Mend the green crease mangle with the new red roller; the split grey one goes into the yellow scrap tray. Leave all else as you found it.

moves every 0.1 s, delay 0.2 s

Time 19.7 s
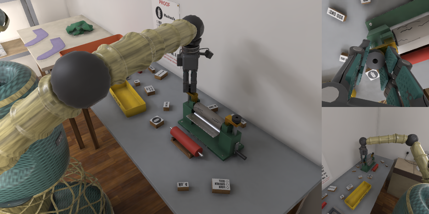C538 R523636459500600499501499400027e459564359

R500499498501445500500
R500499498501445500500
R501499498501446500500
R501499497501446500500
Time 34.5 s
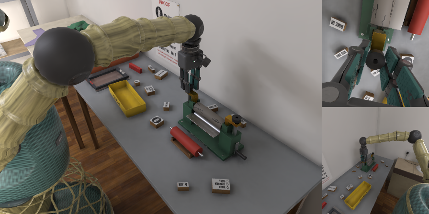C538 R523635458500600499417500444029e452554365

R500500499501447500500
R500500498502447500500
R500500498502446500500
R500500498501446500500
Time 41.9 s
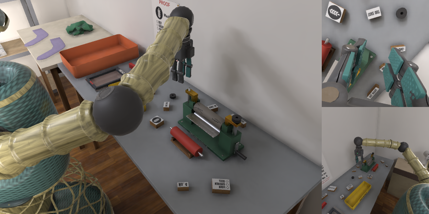C538 R517631473500600500566499575042e472587363

R512509468500516500500
R507518479500510500500
R503523491
R500524500
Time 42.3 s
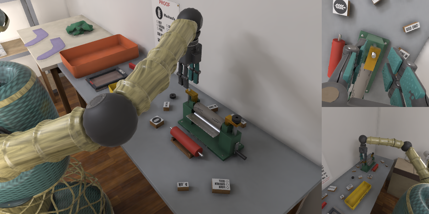C538 R523631459500600501583500556039e470585353

R500520501
R500510500
R499503500
hold
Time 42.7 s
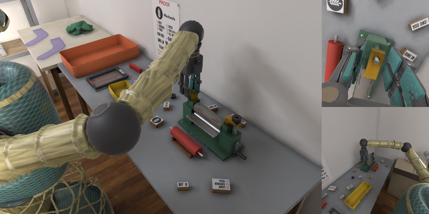C538 R523640458500600500583500556039e471589350

R500500500500500500474
hold
hold
hold
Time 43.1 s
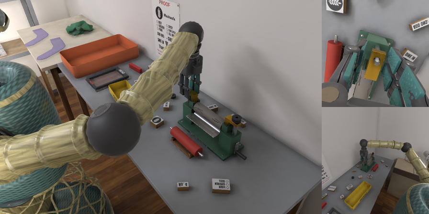C538 R523641458500600500583500556029e471589350

hold
hold
hold
hold
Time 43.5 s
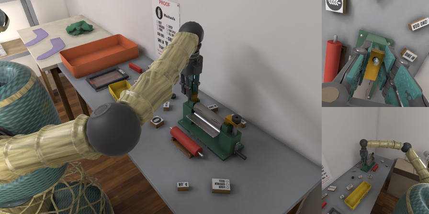C538 R523641458500600500583500556022e471589350

R499494500
R499489500
R499486500
R499487500500502500500
R499491500500511500500e499496501
R499496500500522500500
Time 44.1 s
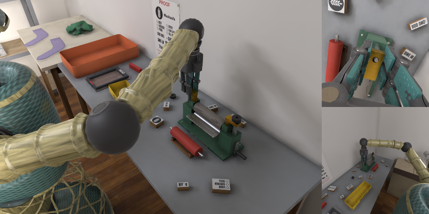C538 R523637458500600500583500556022e471588351

R499499500499536500500
R500498500499547500500
R500498501499551500500
R500499501500551500500
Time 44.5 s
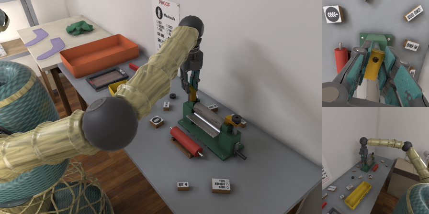C538 R523636458500600500597500526022e470585351

R500499500500551500500
R499499500499550501500
R500498500499541500500
R500500501500529500500
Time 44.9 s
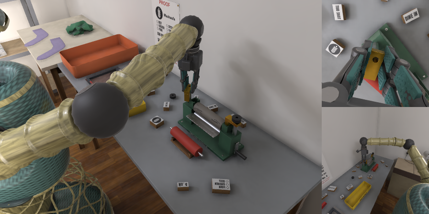C538 R523636458500600500587500450022e466577353

R500504500500515500500
R500509499501505499500
R500509500502501496500
R499507500503500494500
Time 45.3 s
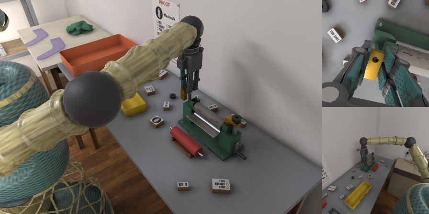C538 R523637458500600500556500417022e463572354

R500505500503499494500
R500503500503499495500
R500500500
R500499500501500499500
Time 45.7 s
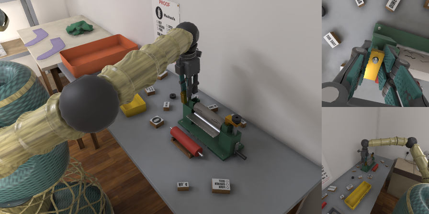C538 R523640458507600505555500417022e462572350

hold
hold
R500499501500500500519
hold
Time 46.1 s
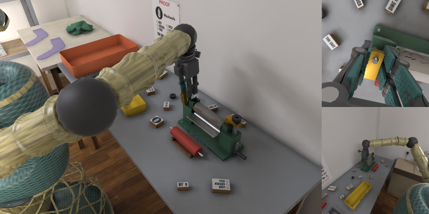C538 R522640458510599507555500417022e462572348

hold
R500500500
hold
hold
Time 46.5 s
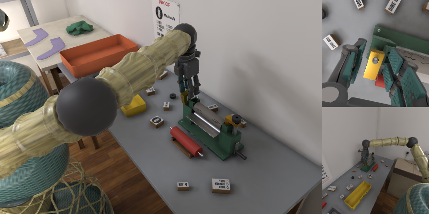C538 R523640458510599507555500417041e462572348

hold
R500489500
R500478499
R502472496500502500500
R506474491500505501503
R512484482500511502500
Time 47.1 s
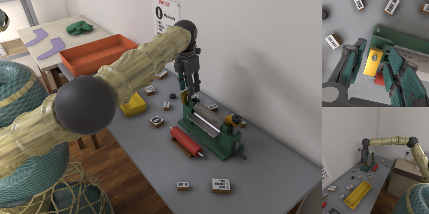C538 R523635458510599507556500417041e461570348

R517494473500516503503
R519499469500517503500
R519500469500517503500
R518500470500517503500
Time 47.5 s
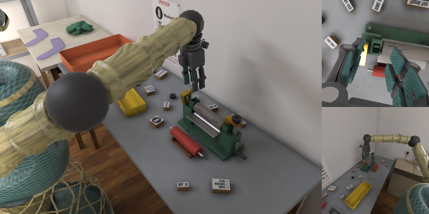C538 R528628451508599506542502409047e459568346

R519500470500518502505
R519500469499518502500
R519499469499517502500
R519500470499517502500
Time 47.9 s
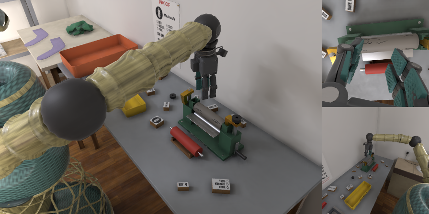C538 R537628438506600504517503401052e458569342

R519500471499517502505
R519500470499518502500
R519499470499517502500
R518499471499516502500
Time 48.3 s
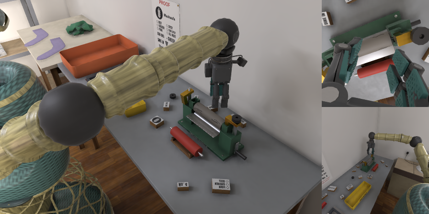C538 R546628424503600502490502401057e457569340

R517500473499515501503
R513500479499513501500
R509499486499509501500
R505499493499504500500
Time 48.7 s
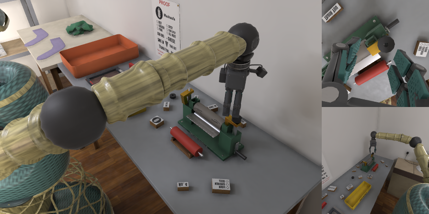C538 R554628412501600501465501406060e458571339

hold
hold
hold
R500509501500500500482
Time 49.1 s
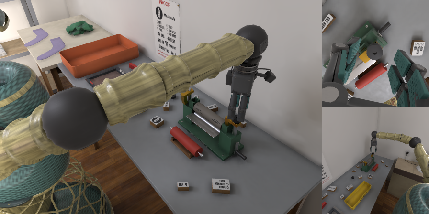C538 R557628408500600500458500409060e459571339

R500517501
R500519500
R500515500
R499508501
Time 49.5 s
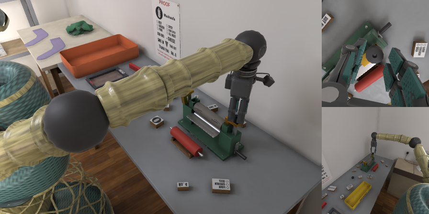C538 R557633408500600500458500409042e459572338

R500502501
hold
R500499500500500500478
hold
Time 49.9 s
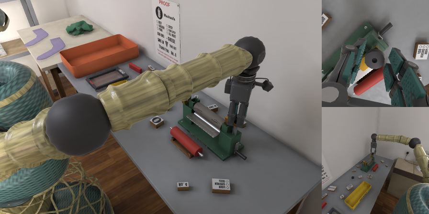C538 R557636408500600500458500409042e460574338

hold
hold
hold
hold
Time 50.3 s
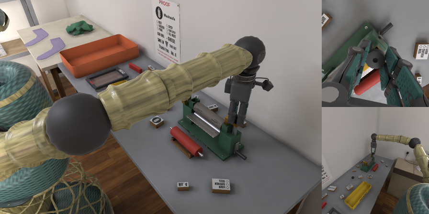C538 R557636408500600500458500409028e460574338

R500500499500489500500
R500500499500476499500
R500500499500462499500
R500500499500452499500
R499500499500447499500
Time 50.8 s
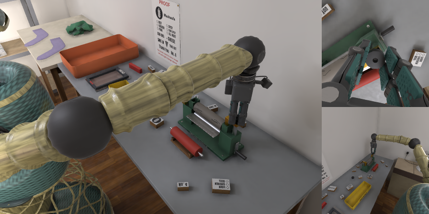C538 R557636408500600500481500402028e460575337

R499500499500446499500
R499500499500447500500
R500500499500447500500
R499500499501448500500
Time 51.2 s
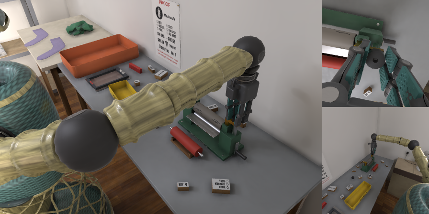C538 R557636408500600500556500417028e463581334

R499500499501449499500
R499500498500448499500
R499500499500448499500
R499500499500449499500
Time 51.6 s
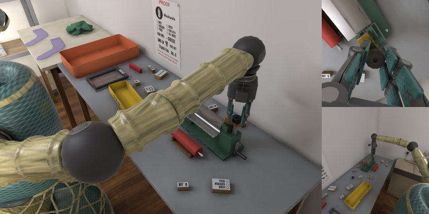C538 R557636408500600500598500481028e465586332

R499500499500449499500
R499500498501448499500
R499500498501448499500
R499500498501448499500
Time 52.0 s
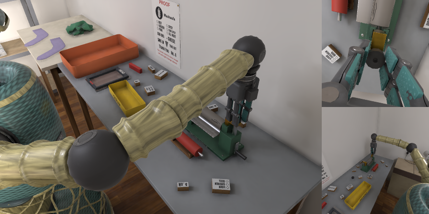C538 R557635408500600499583500555028e466591331

R499500498501449499500
R499500498501449499500
R499500498501448500500
R499500498501452500500
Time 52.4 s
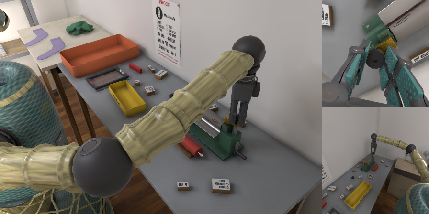C538 R557635408500600500511500599028e468596330

R499500498501462500500
R499500498500474500513
R499500498500487500500
hold
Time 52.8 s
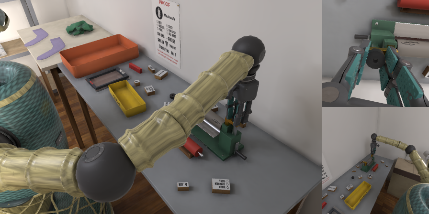C538 R557635408500600500458500591029e469598329

hold
R500500501500504500500
R500500501500514500500
R500500500500527501500
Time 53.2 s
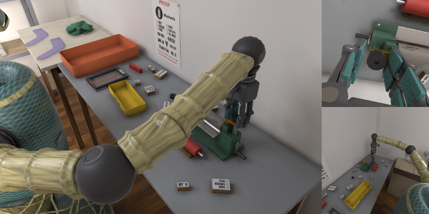C538 R557635408500600500453500588041e469599329

R500500501500540501500
R500499501500548500500
R499499500499551500500
R499499500500553501500
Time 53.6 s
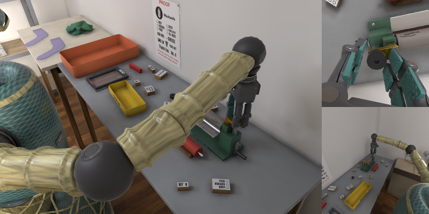C538 R557636408500600500498500600041e468597329

R500500501500553501500
R501499500500552500500e498493502
R500499500500552500500
R499500500500552501500
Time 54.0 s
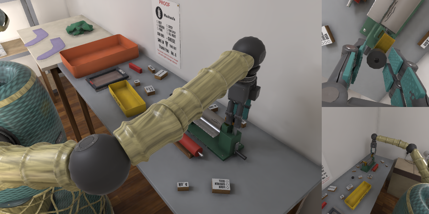C538 R557636408500600500570500571041e467593330

R500500500499552501500
R500499501499552501500
R500499501500552500500
R500500500500552500500
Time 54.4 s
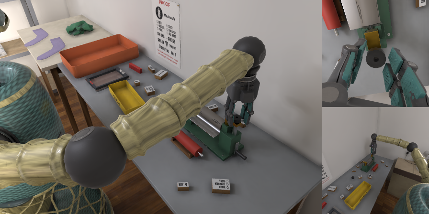C538 R557636408500600499600500500041e465589331

R499499500500552501500
R499499501500552501500
R500499501499552500500
R500500500499552500500
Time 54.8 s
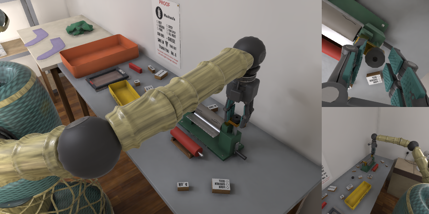C538 R557636408500600500570500428041e464584333

R500500500500552500500
R500500500500552501500
R500499501500553501500
R500499502500552500500
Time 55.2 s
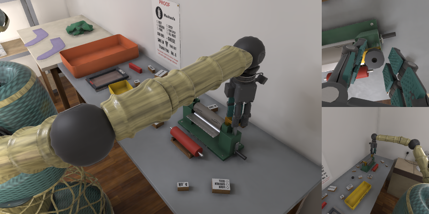C538 R557636408500600500498500400041e461578335

R499499501499552500500
R500499500499552501500
R500500500500552501500
R500500501500552500500
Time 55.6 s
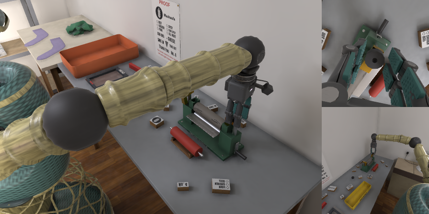C538 R557636408500600500427500432041e459572339

R500499500500552500500e495487510
R500499501500552501500
R500500500499552501500
R500499500499548500500
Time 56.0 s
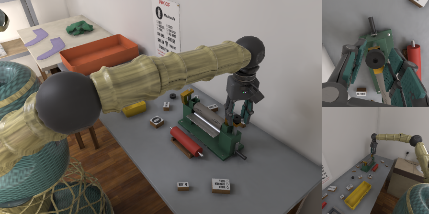C538 R557635408500600500400500504041e456566344

R499499501500538500500
R500500500500526500500
R501500500500512500500
hold
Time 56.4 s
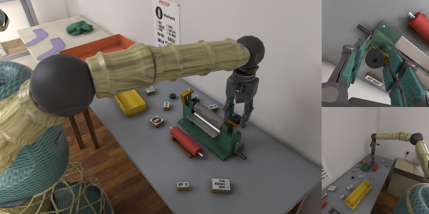C538 R557635408500600500423500564041e453560350

hold
R499500500500500500479
hold
hold
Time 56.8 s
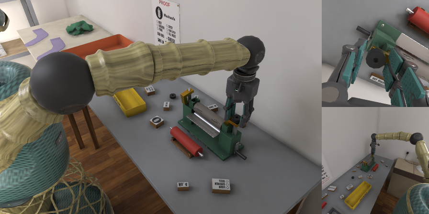C538 R557636408500600500427500568040e453559351

hold
hold
R500500500500500500492
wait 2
R500500500500489500500
R500500500500476500500
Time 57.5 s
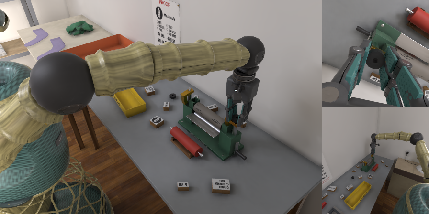C538 R557636408500600500427500568027e453559350

R500500500500463500500
R500500500500453499500
R500500500500448499500
R500500500500448499500
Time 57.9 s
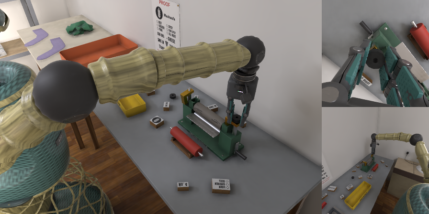C538 R557636408500600500405500532027e455562348

R500500500501447499500
R500500499501447499500
R500500499501447499500
R500500499501448499500
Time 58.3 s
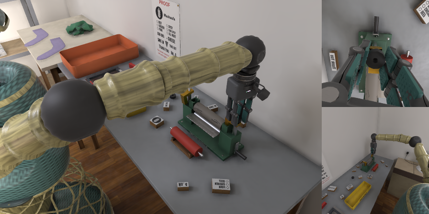C538 R557635408499600499411499454027e458569342

R500500499501448499500
R499500499502447499500
R499500499502447499500
R499500499501448499500
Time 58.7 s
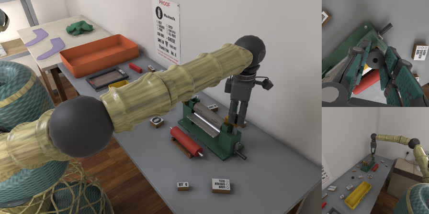C538 R557635408499600499471499404027e461575338

R499500499501448499500
R499500499501448500500
R499500499501447500500
R499500499501447500500
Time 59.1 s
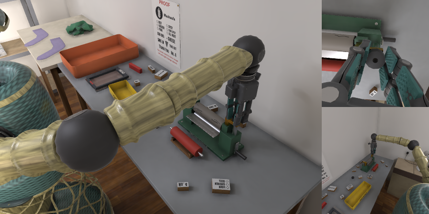C538 R557635408500600499547499412027e463581334

R499500498501448500500
R499500498501448500500
R499500498501447500500
R499500498501448500500
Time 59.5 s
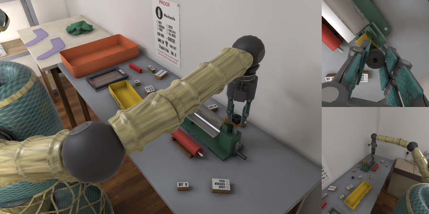C538 R557635408500600499596499473027e465587332

R499500498501448500500
R499500498500448500500
R499500498500448500500
R499500498500447499500
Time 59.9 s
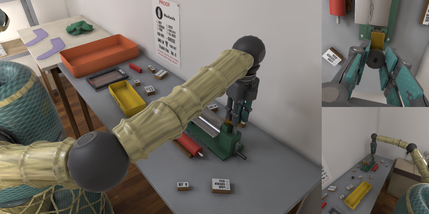C538 R557635408500600500587500549027e466592330

R499500498501447499500
R499500498501448499500
R499500498501449499500
R499500498501451499500
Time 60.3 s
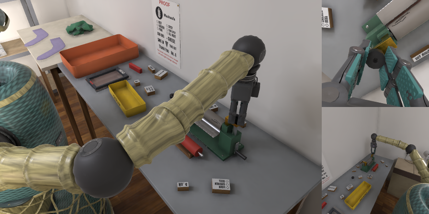C538 R557635408500600500525500597027e468596330

R499500498501459500500
R499500498501469500513
R499500498501483500500
hold
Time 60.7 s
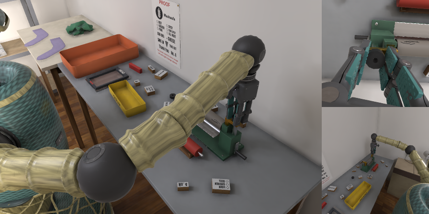C538 R557635408500600499455501589029e469599329

R500500501500499500500
R500500502500501500500
R500499501500510500500
R500499500500521500500
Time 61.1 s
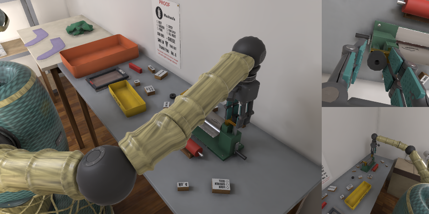C538 R557635408500600500451500587040e469600329

R499500501500534500500
R499500501499545501500e494480504
R500499500500550501500
R500498501500551500500
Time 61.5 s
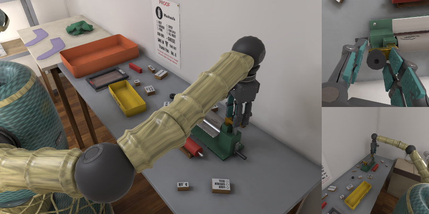C538 R557636408500600500488500599040e468598329

R500500500500552501500
R500500500500552501500
R500499501499552500500
R500499500499552500500
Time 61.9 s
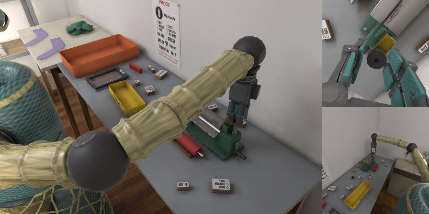C538 R557635408500600500562500579040e466591330

R500500500500552501500
R500500500500553501500
R499499501500553500500e494484505
R499499501500552500500
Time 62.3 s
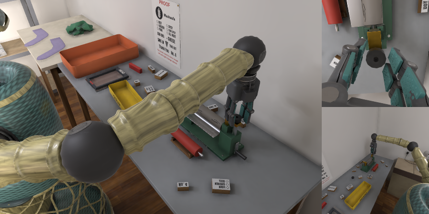C538 R557635408500600500599500511040e465586332

R500499501500552500500
R500500500500552501500
R500499500500552501500
R500499500499552501500
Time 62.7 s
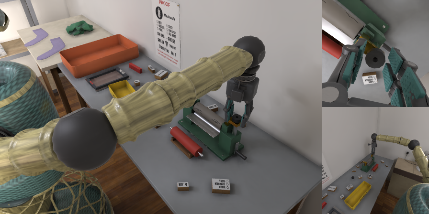C538 R557635408500600500577500436040e462580334

R500499501499550500500e497491505
R500500501500547500500
R500500500500547501500
R500499500500550501500
